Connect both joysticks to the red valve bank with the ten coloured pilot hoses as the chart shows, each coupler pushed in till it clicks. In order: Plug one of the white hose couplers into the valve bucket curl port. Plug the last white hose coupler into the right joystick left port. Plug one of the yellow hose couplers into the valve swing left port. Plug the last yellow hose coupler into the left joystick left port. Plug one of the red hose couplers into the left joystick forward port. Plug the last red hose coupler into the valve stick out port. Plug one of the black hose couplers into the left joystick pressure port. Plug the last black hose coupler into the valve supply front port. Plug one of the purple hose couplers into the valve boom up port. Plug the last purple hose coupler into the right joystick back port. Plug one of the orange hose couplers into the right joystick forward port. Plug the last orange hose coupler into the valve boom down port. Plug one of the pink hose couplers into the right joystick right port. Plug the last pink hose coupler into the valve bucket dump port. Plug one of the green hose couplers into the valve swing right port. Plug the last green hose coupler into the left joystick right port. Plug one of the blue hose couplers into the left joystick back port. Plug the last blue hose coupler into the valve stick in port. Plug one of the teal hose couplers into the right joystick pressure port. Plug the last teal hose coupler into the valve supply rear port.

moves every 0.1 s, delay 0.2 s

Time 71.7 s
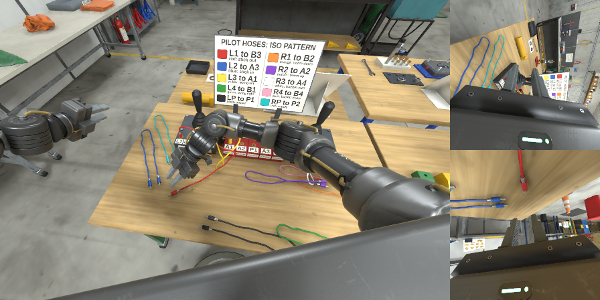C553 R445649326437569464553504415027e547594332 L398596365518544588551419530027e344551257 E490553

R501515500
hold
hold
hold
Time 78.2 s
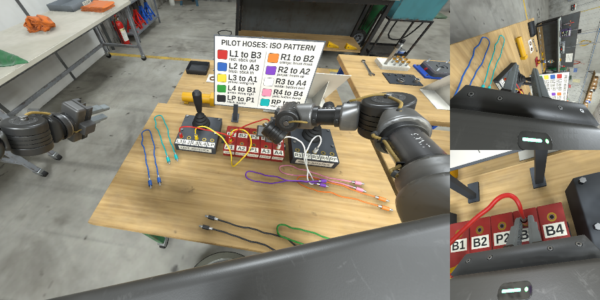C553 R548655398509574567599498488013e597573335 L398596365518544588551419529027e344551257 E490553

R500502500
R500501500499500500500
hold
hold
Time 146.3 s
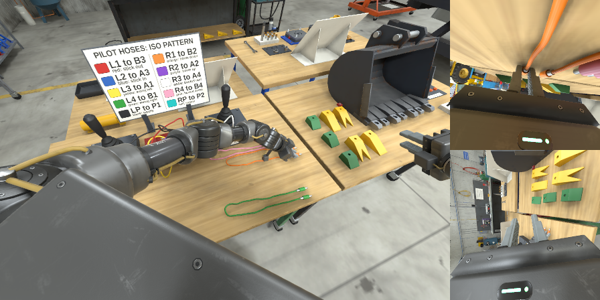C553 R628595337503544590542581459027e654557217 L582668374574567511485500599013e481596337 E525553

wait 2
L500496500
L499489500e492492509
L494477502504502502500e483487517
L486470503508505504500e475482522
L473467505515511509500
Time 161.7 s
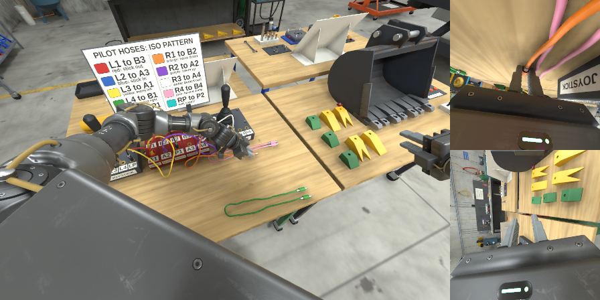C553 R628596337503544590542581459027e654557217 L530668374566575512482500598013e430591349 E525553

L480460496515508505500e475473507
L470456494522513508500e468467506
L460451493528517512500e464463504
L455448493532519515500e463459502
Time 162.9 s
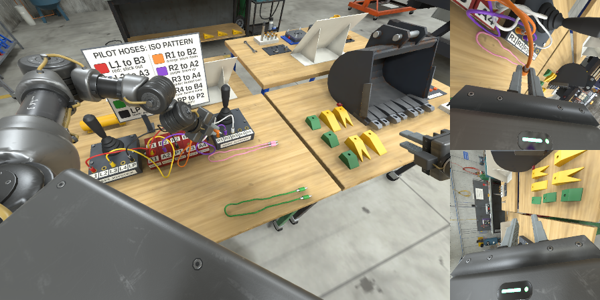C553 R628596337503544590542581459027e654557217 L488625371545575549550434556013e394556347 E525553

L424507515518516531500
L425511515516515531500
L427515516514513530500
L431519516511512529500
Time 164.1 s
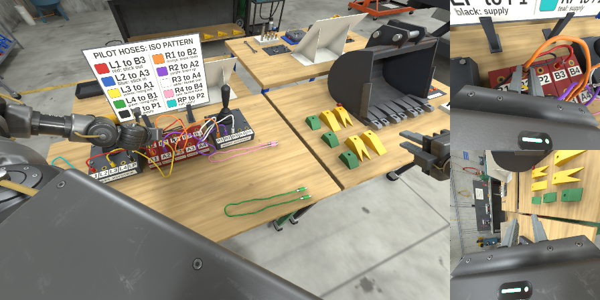C553 R628596337503544590542581459027e654557217 L422646388506567574600500493013e365560320 E525553

hold
hold
L500501501
L500503501
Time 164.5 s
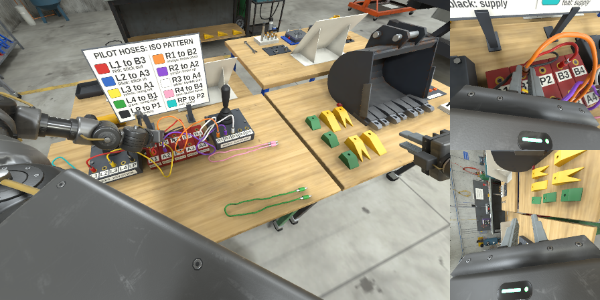C553 R628596337503544590542581459027e654557217 L422649389506567574600500493013e366562322 E525553

L501506502500499500500
L501510502
L501511501
L500512501
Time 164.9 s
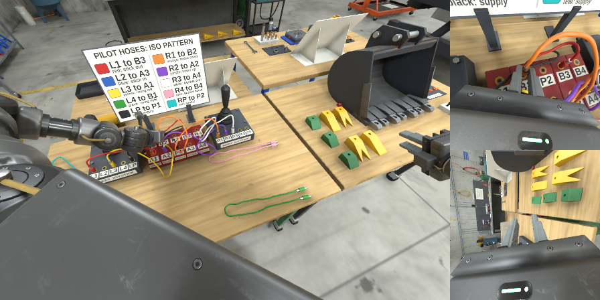C553 R628596337503544590542581459027e654557217 L422650389505567574600500493013e367562322 E525553

L500513500499500501500
L500515500
L500517500498500501500
L500517500
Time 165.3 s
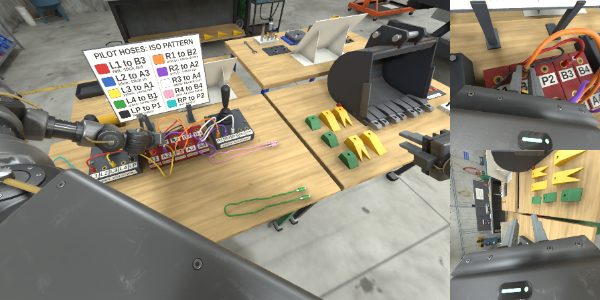C553 R628596337503544590542581459027e653557218 L422653390505567574600500493013e368564324 E525553

L499518500497500500500
L499519500
hold
L500515500498501500500
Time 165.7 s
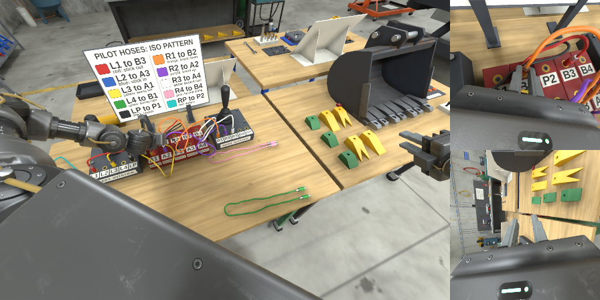C553 R628596337503544590542581459027e653557219 L422654391504568573600501494013e368565325 E525553

L500509500500500499500
L500506501
hold
L500506501500500499500
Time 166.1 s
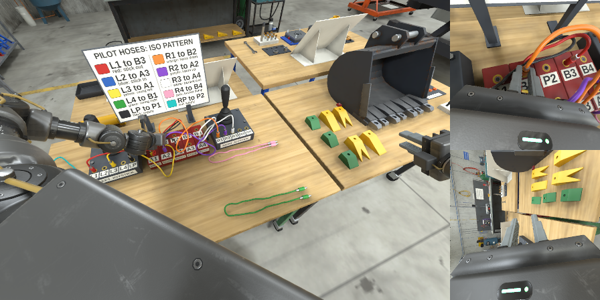C553 R628596337503544590542581459027e653557218 L422655390504568573600501493013e368565325 E525553

hold
hold
L500504501
L500502501500500500510
hold
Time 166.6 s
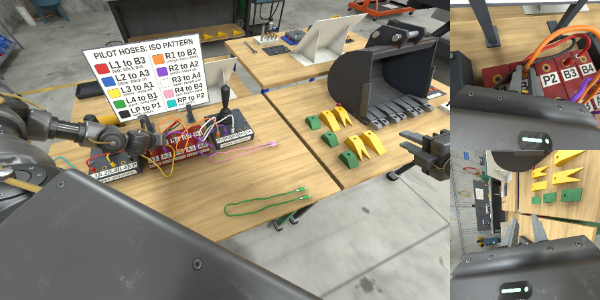C553 R628596337503544590542581459027e653557218 L422655390504568573600501493013e368565324 E525553

hold
hold
L500504500499501500500
L500503501495505502500
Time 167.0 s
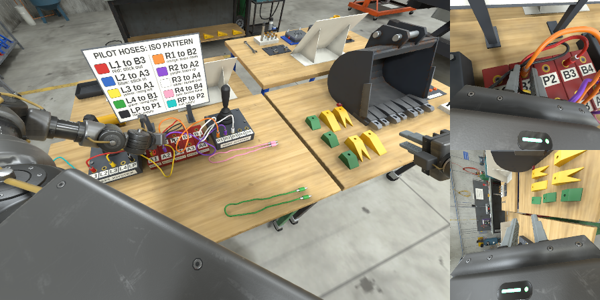C553 R628596337503544590542581459027e654557217 L422654390504568573600501493022e368565324 E525553

L500502501490509504500
L500500501487511506500
L499499501485512506500
L499499500485513506500
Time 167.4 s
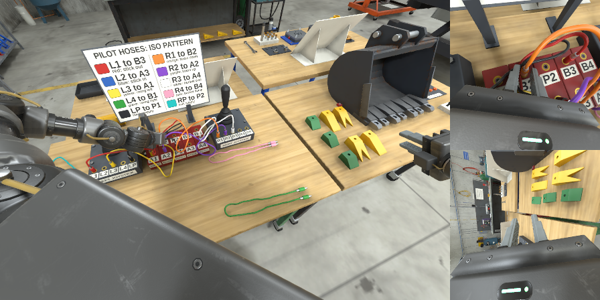C553 R628596337503544590542581459027e654557217 L423654390507572569599503487023e368563324 E525553

L498499500485513506500
L499499500485513507500
L499498501485512507500
L500498501484512507500
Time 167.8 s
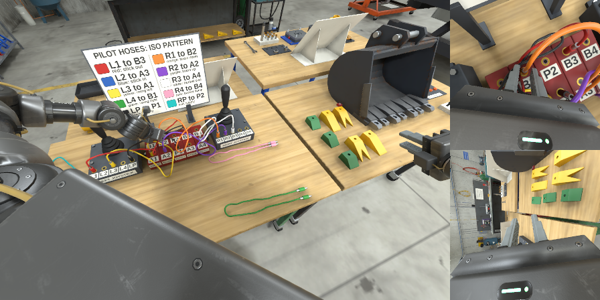C553 R628596337503544590542581459027e654557217 L423654389510583555596507472023e369560325 E525553

L499498500484512507500
L500498500485512507500e521495521
L499498500485512507500
L500497501485512507500
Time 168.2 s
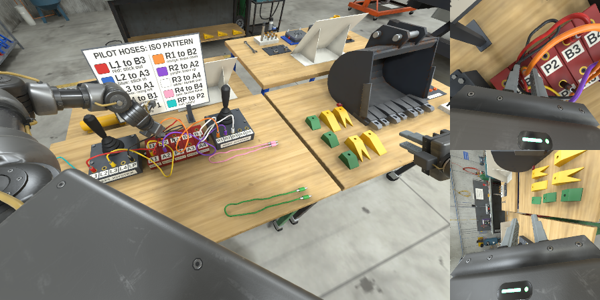C553 R628596337503544590542581459027e654557217 L422653389510594533588507454023e374558331 E525553

L500497501485513507500
L500497501486513507500
L500498500487511506500
L500498500491507504500
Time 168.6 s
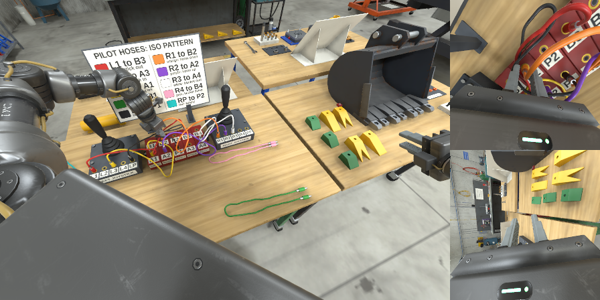C553 R628596337503544590542581459027e654557217 L422652389505599513579504438023e383557339 E525553

L500499500495503502500
hold
L499500500
hold
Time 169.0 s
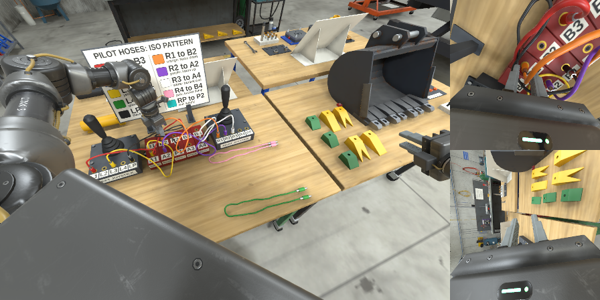C553 R628596337503544590542581459027e653557217 L422651389501600500572500430023e390556344 E525553

L500501500500500500477
hold
hold
L499500501
hold
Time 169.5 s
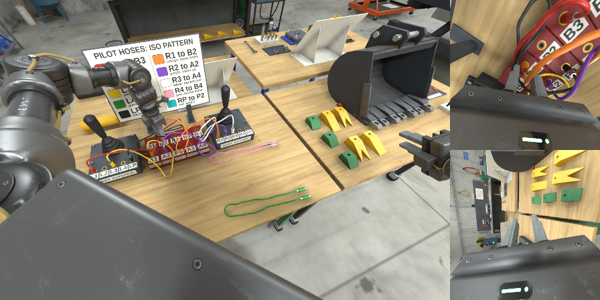C553 R628596337503544590542581459027e654557217 L422651389501600500572499430023e390556345 E525553

hold
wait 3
L499504500
L499507500
L499511499
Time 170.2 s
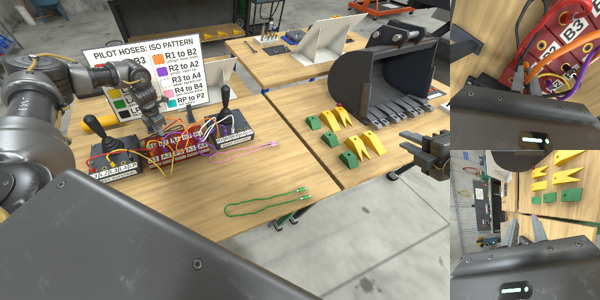C553 R628596337503544590542581459027e654557217 L422651389501600499572499430008e390556345 E525553

L498515499500501501500
L498516499
L498517499
hold
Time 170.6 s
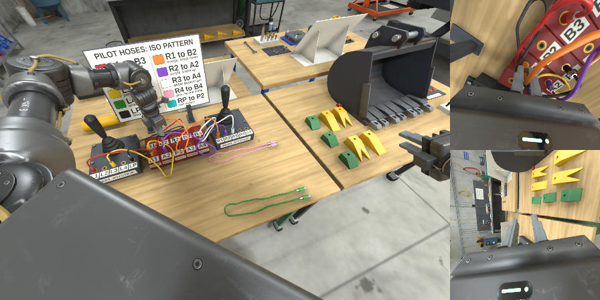C553 R628596337503544590542581459027e653557218 L422652390500600501572500430008e390557345 E525553

hold
L499511500
L499507501
L499506501
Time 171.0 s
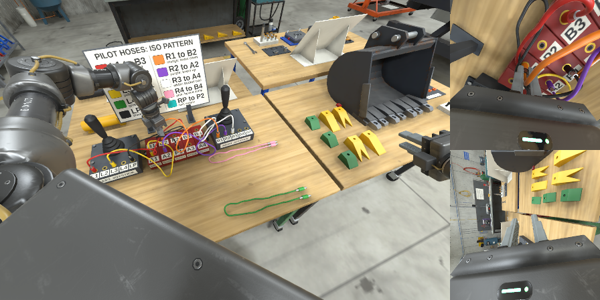C553 R628596337503544590542581459027e653557219 L422652390500600501571501430008e390557346 E525553

hold
hold
hold
hold
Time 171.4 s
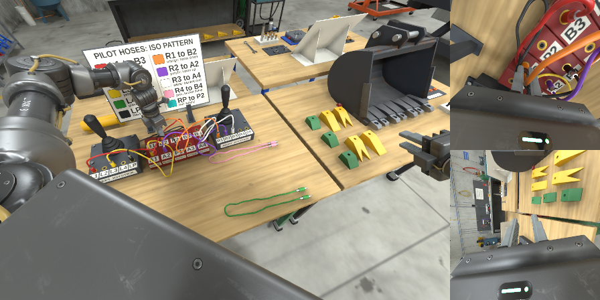C553 R628596337503544590542581459027e654557218 L422652389500600500571500430008e391557345 E525553

L499501501
hold
hold
hold
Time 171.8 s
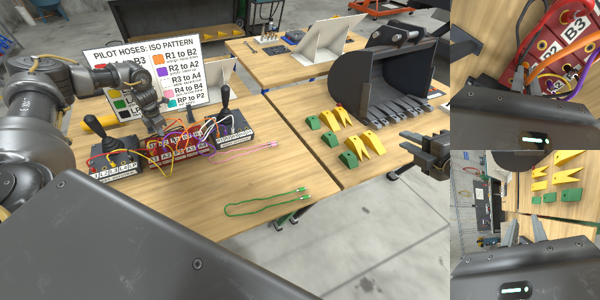C553 R628596337503544590542581459027e654557218 L422652389500600500571500430008e391557345 E525553

L500500500500500500500
hold
hold
hold
